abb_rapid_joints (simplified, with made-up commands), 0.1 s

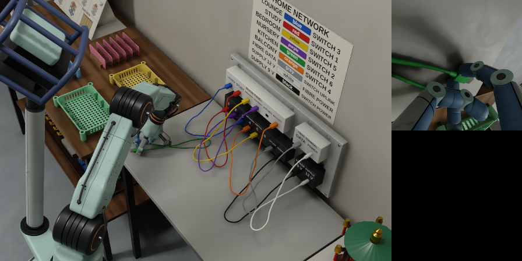R joints -33 35 86 16 67 -136, 343 343 12, -44 14 -89, -84 29 47, 20, tips 0 28 102, 14 4 145, -11 0 142. Torso joints 114. Base. Camera -269 -919 1465, 40 59 -70, 83 -56 1
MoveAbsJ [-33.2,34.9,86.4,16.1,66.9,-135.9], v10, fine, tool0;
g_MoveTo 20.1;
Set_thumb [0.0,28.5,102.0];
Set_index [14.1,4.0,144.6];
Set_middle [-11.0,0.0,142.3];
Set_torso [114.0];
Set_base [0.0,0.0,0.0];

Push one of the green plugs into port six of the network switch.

MoveAbsJ [-33.3,35.0,86.5,16.1,66.7,-135.9], v10, fine, tool0;
g_MoveTo 26.6;
Set_thumb [0.0,28.5,101.9];
Set_index [19.1,6.0,140.6];
Set_middle [-22.0,6.0,140.3];
Set_base [-0.1,0.0,0.0];
